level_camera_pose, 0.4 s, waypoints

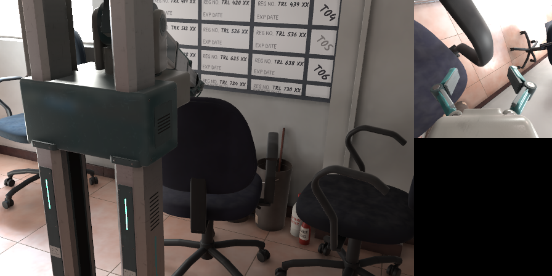R -189 599 1859, -61 79 -5, -62 -43 66, 96. Base. Camera 1282, 0 34 94, 100 -1 0
R453650715439579495438457566096 B500500500

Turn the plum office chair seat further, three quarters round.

R470642716450580533471449581096
